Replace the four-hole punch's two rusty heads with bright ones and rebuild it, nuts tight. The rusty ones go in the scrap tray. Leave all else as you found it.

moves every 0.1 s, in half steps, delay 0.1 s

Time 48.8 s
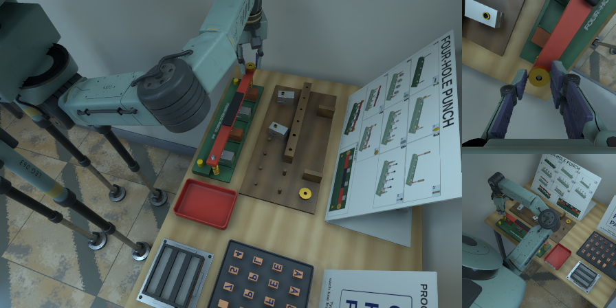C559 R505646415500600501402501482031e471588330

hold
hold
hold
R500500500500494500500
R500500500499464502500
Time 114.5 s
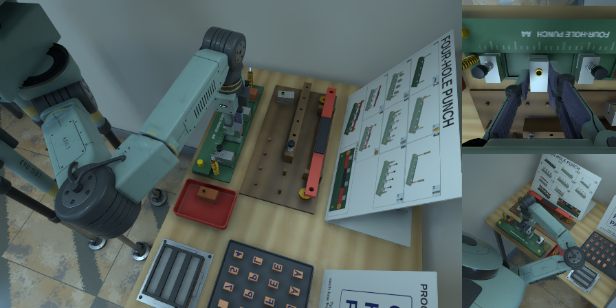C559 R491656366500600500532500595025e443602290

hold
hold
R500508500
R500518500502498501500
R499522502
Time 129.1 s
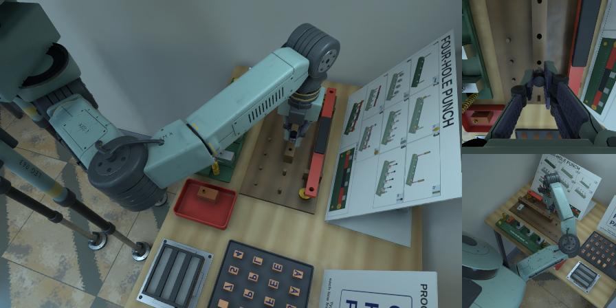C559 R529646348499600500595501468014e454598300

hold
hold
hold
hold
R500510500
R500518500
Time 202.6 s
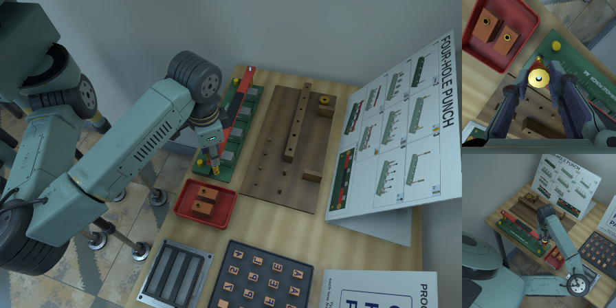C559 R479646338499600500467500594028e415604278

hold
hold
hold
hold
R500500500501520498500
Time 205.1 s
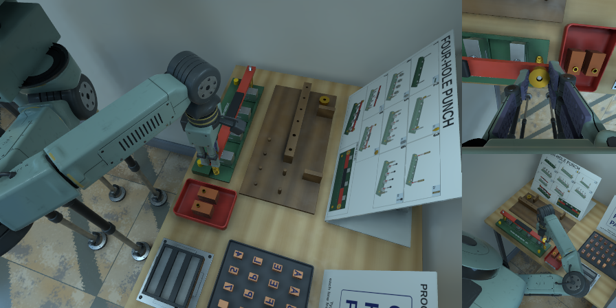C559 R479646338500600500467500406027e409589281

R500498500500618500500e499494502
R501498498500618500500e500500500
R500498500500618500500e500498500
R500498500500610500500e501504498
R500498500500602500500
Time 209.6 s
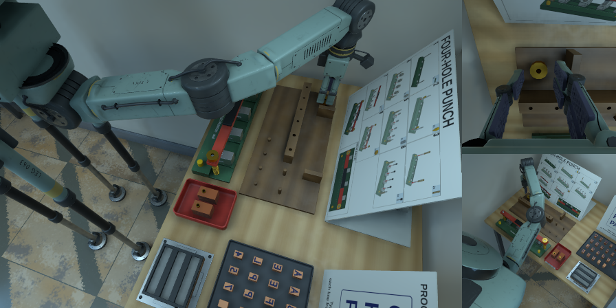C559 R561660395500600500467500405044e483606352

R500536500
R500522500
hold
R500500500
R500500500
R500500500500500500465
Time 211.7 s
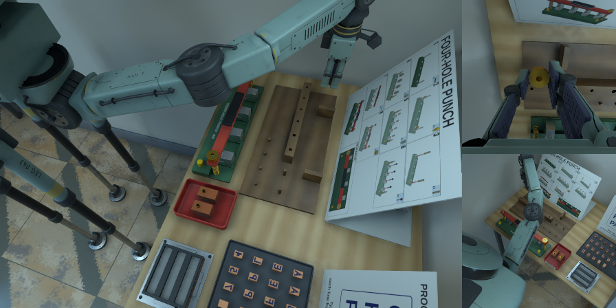C559 R560643396500600500475500403028e481598354

R458486514500406500500
R455496514499400502500
R453498515499398502500
R454500516501398503500
R454502516501398503500
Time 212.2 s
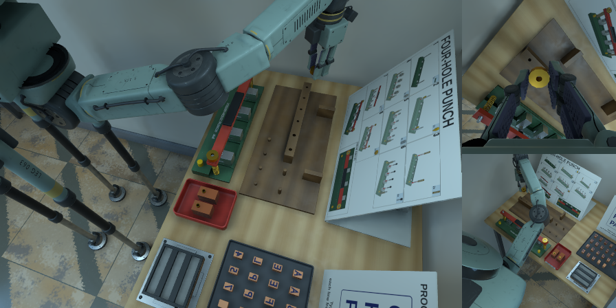C559 R549639400501600500555499416028e479595345

R454500516499398502500e496514476
R452500517500398500500
R452500517500400500500
R454500516499400502500
R453500518499396502500e494494487
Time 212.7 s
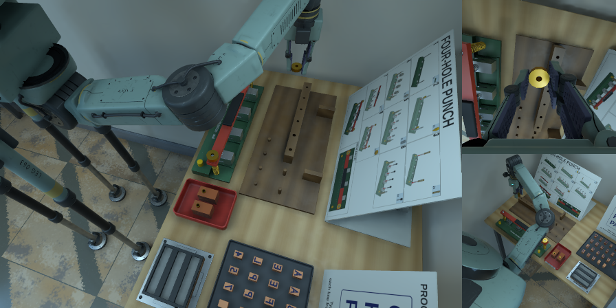C559 R536639404501600500600499495028e478598337

R454500516499398502500e489484484
R453500515499396502500
R452498517501398503500
R452500517501396503500e498506489
R454500516500398500500e492486490
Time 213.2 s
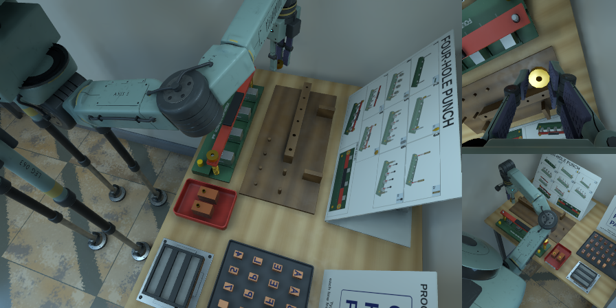C559 R523639408500600500562500579028e476597334

R454500516500398500500e494490491
R452500517499400502500
R452500517499396502500e500508496
R455502514500402500500e495488497
R465508514500422500500e494490494
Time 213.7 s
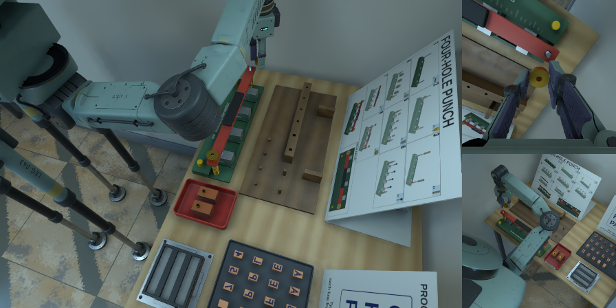C559 R511639412500600500473500596028e475597332

R476514508500450500500
R488512504499472502500
hold
hold
hold
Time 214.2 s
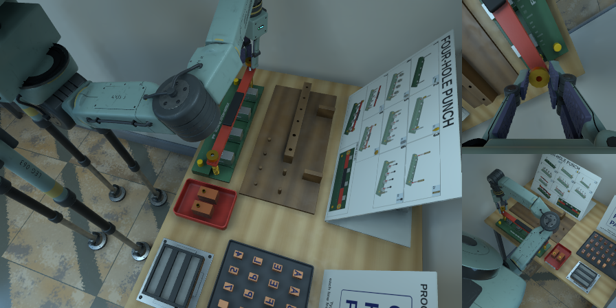C559 R505641414500600500435500576028e475596331

R500508500
R499516502
R499520502
R500518500
R500510500
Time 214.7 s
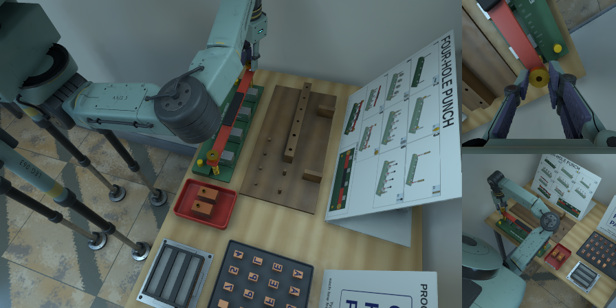C559 R505644415500600499436501577028e475598331

R500504500502500501500
hold
hold
R500502500500534500500
R500504500500570500500
R500504500502594501500
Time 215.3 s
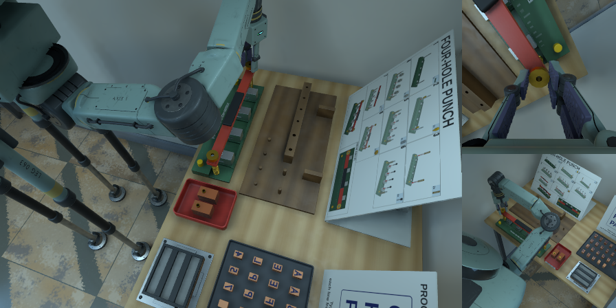C559 R505645415500600500449500586028e475597331

R500504500500608500500
R500504500500614500500
R500504500500612500500
R500504500500614500500
R501504498500614500500e494486498
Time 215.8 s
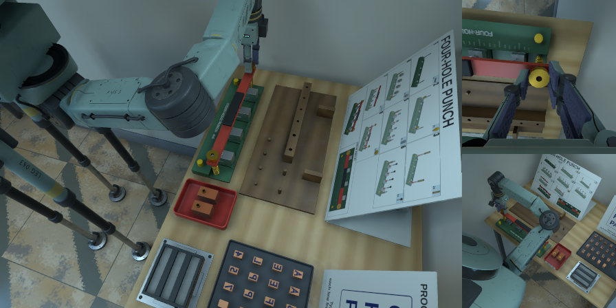C559 R505645415500600500533500594028e473591331

R501504498500616500500e498496499
R501504498500614500500
R501504498500614500500e501504498
R501504498500614500500
R501504498500614500500e503508499
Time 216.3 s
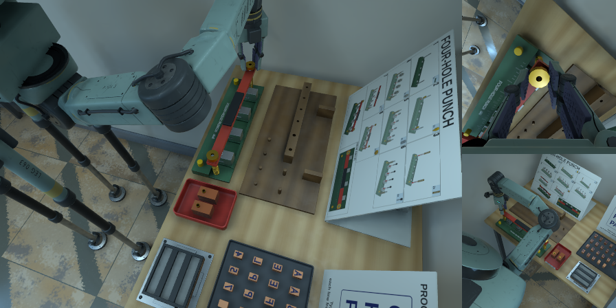C559 R505645415500600500598500519028e472589331

R499504497500612500500e502508497
R499504497500612500500
R498504499500612500500e501504498
R498504499500614500500
R498504499501614503500e497494501
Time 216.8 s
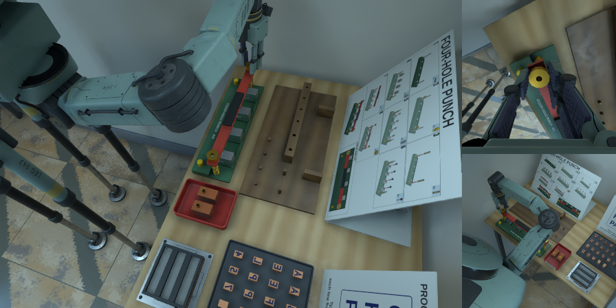C559 R505645415501600500567500426028e472589331

R498504499501612503500e503508499
R498504499500614500500
R498504499500614500500e504512498
R498504499502614501500
R500504500502614501500e500500500
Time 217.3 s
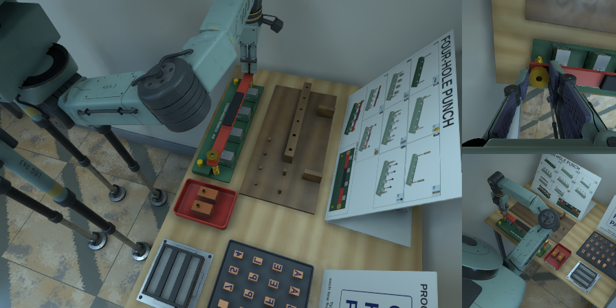C559 R505645415501600500471500404028e472589331

R499504502502610501500e503508499
R499504502502602501500
R499504502500586500500e497492501
R499504502500554500500
hold
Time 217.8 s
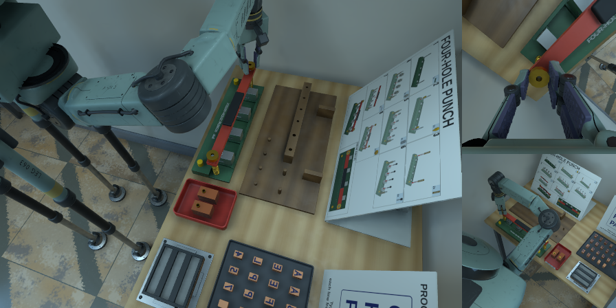C559 R505645415500600500406500467028e472588331

R499504502500504500500
hold
hold
R501504503500500500510
R501504503500500500509
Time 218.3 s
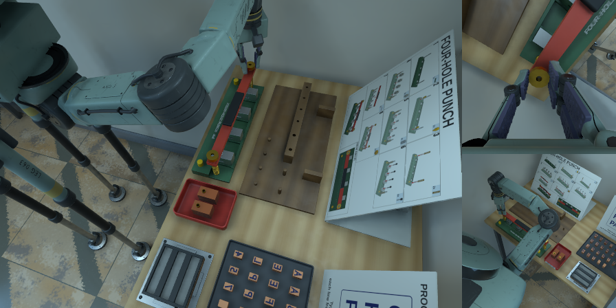C559 R505645415500600500403500476028e472588331

hold
R500500500
R498498499500494500500
R500500500500464500500
R500500500500430500500
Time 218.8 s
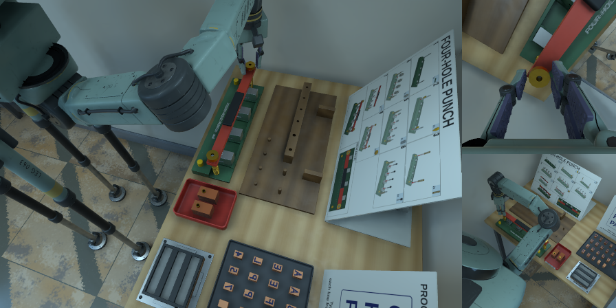C559 R505645415500600500404500472037e472588331

R500500500500404500500
R500500500500392500500
R500500500500386500500
R500500500500384500500
R500500500500384500500
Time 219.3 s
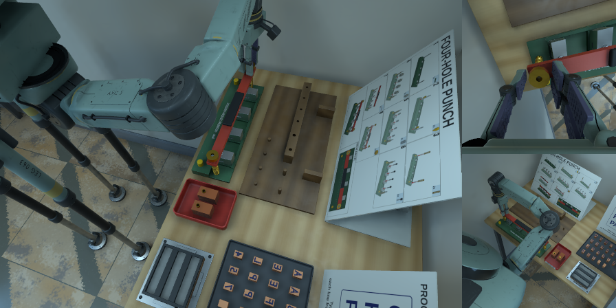C559 R505645415500600500455500411037e474594330

R500502500500386500500e509530501
R500500500500386500500
R500500500498382499500e503510502
R500500500498382499500e499494502
R500500500500384500500
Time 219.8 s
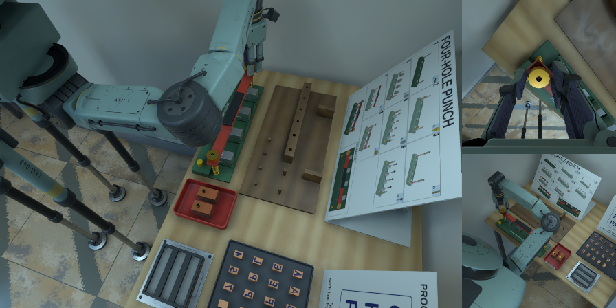C559 R505645415500600500556500417037e476600331

R500500500500386500500
R500502500500384500500e498494499
R500500500500384500500
R500498500500384500500
R500500500500386500500e498496499
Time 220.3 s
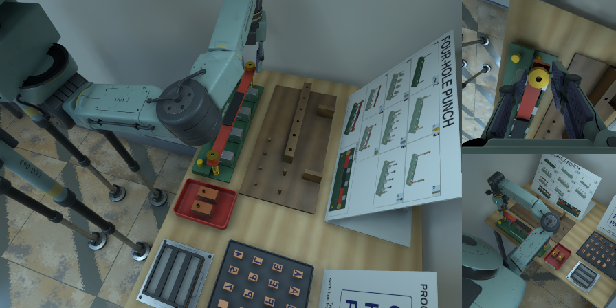C559 R505645415500600500600500509037e476600331

R500502500500384500500e495486497
R500500500500386500500
R500500500500384500500
R500500500500384500500e498496499
R500500500498386499500
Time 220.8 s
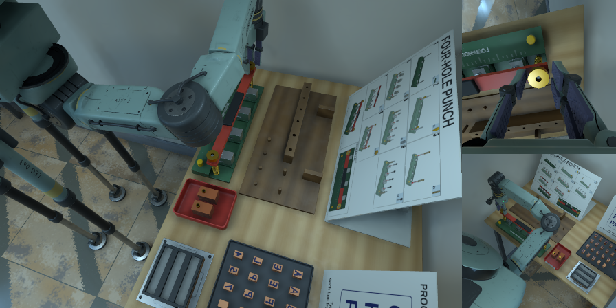C559 R505645415500600500541500591037e476601331

R500500500498386499500e502504501
R500502500500384500500e497490498
R500500500500394500500
R500498500500414500500
R502500501500448500500
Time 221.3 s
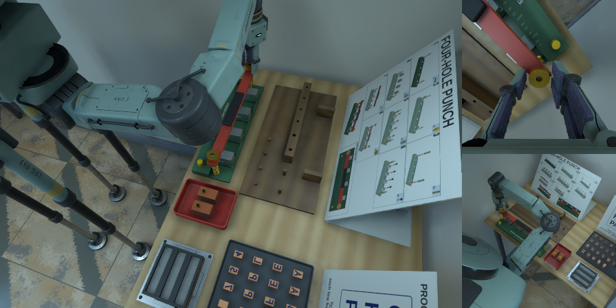C559 R505645415500600500443500582037e475599331

R501500498500482500500
hold
R500500500
R500502500500500500472
hold
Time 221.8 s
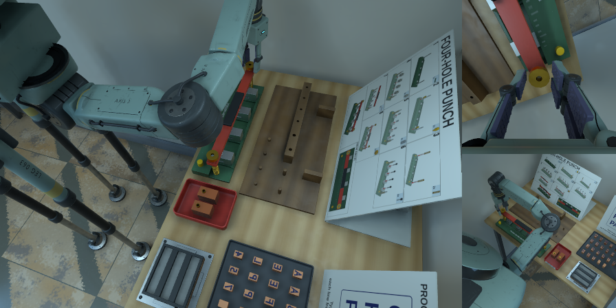C559 R505645415500600500426500567037e476601331

R500500500
hold
hold
hold
hold
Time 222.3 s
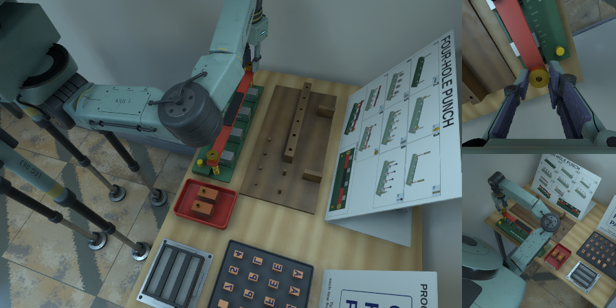C559 R505646415500600500426500567028e476601331

hold
R500500500500506500500
R500500500500536500500
R500500500500570500500
R500500500500596500500
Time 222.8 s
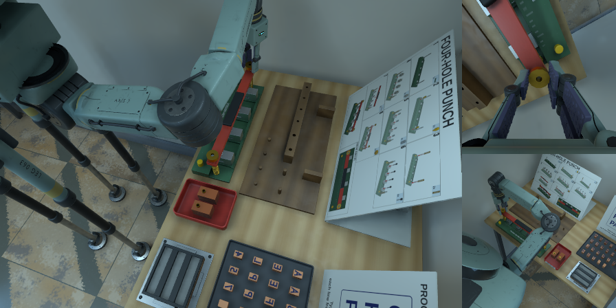C559 R505646415500600500439500579027e476600331

R500500500500608500500
R500500500500616500500
R500500500500616500500
R502500501500614500500
R502500501500614500500e487464501
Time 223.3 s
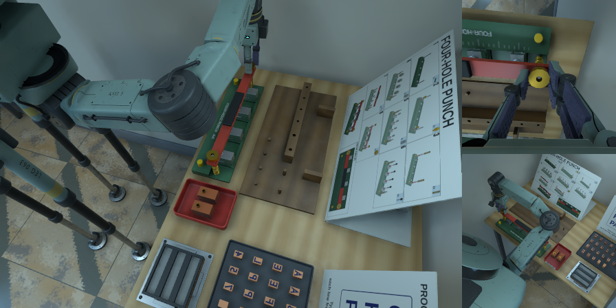C559 R505646415500600500534500594027e474594330

R500500500500616500500e492476502
R500500500500618500500e498496499
R500500500500616500500
R500500500500616500500e500500500
R500500500500616500500e500502500
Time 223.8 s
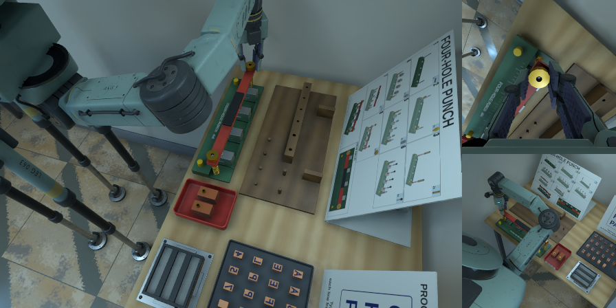C559 R505646415500600500600500506027e472589331

R500500500500614500500e503508499
R500500500500616500500e502502501
R500500500500616500500
R500500500500618500500e501504498
R500500500500616500500
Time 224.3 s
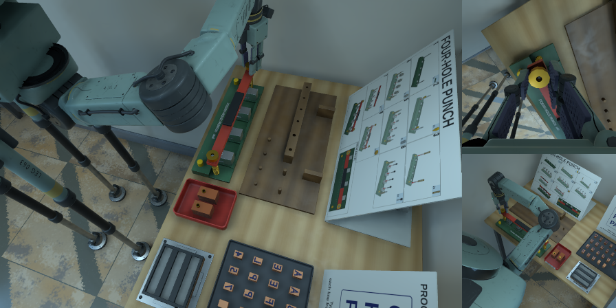C559 R505646415500600500563500422027e472588331

R500500500500618500500e500502500
R500500500500616500500e501504498
R500500500500616500500
R500500500500618500500e501502498
R500500500500614500500e501506498
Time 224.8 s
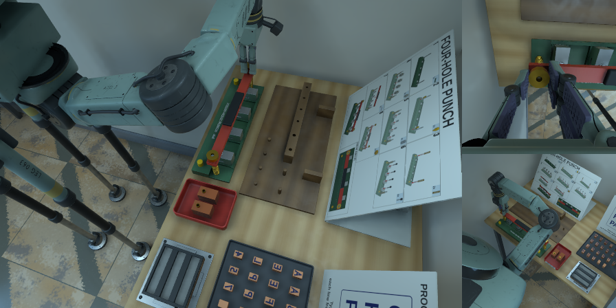C559 R505646415500600500463500407027e472588331

R500500500500614500500e503508499
R500500500500604500500e503508499
R500500500500588500500
R500500500500552500500
hold
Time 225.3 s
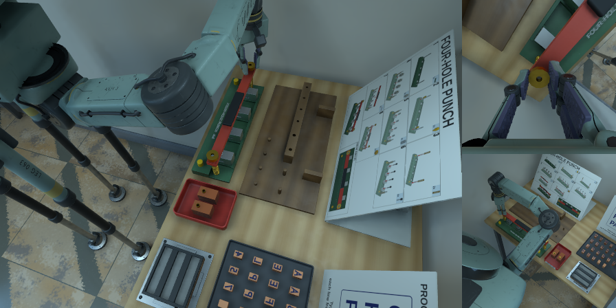C559 R505646415500600500404500473027e472590331

hold
R500500500500500500500
R500500500500500500510
R500500500500500500509
hold
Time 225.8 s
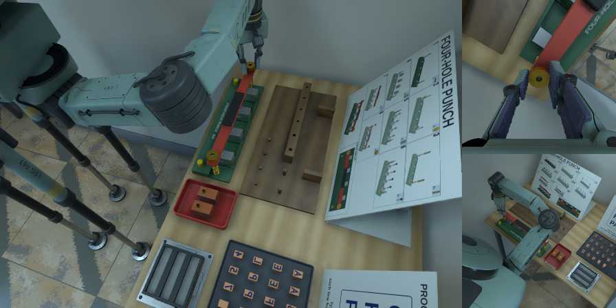C559 R505646415500600500403500476032e472589331

hold
R500500500500494500500
R500500500500464500500
R500500500500432500500
R500500500500404500500
